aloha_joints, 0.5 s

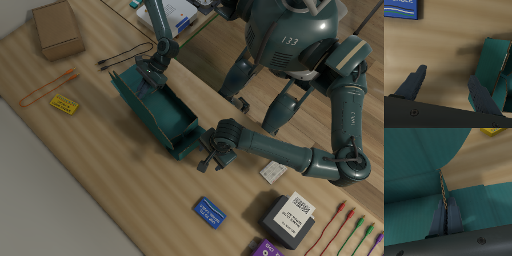R joints 84 66 -99 129 -153 65 -98, 501 -250 823, 78 -2 -63, -2 -100 0, 3. L joints 97 36 -89 98 -88 86 -121, 492 118 878, 13 -10 -99, -8 -99 9, 70. Torso joints 251. Base. Camera 683 259 1725, -24 -28 -93, -73 69 -2
[1.691, 0.627, -1.551, 1.716, -1.534, 1.496, -2.117, 0.64, 1.468, 1.151, -1.732, 2.249, -2.665, 1.129, -1.705, 0.02, 0.251, 0.000, 0.000, 0.000]

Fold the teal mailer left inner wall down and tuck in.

[1.691, 0.619, -1.551, 1.702, -1.533, 1.497, -2.122, 0.64, 1.448, 1.145, -1.747, 2.236, -2.676, 1.117, -1.695, 0.03, 0.250, 0.000, 0.000, 0.000]
